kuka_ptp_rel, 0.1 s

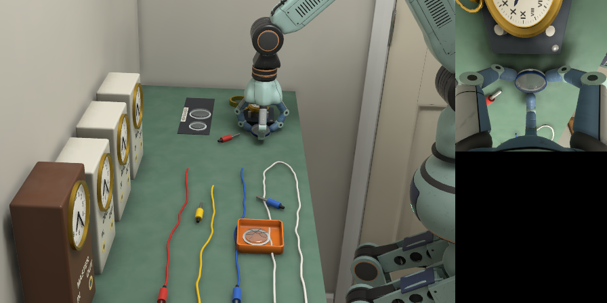R joints -16 16 107 -4 46 -147, 428 120 2, 0 0 -100, -97 26 0, 48, tips 0 -34 135, 28 17 133, -26 15 132. Torso joints 152. Base. Camera 138 1488 678, 23 -86 -46, -96 -28 3

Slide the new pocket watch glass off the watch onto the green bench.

GRIP(46.2)
